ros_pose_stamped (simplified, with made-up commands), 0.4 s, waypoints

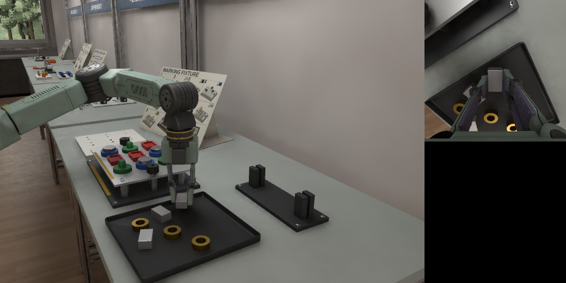R 622 -343 903, 0 0 -100, 77 -64 0, 27. Base. Camera 179 -1015 1305, 59 74 -31, 78 -63 0
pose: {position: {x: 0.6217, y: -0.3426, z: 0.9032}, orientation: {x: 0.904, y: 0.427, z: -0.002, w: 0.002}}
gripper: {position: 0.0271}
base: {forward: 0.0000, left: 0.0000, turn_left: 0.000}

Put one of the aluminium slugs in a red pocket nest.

pose: {position: {x: 0.6292, y: -0.3169, z: 0.9758}, orientation: {x: 0.896, y: 0.444, z: -0.002, w: 0.000}}
gripper: {position: 0.0157}
base: {forward: 0.0000, left: -0.0002, turn_left: 0.000}
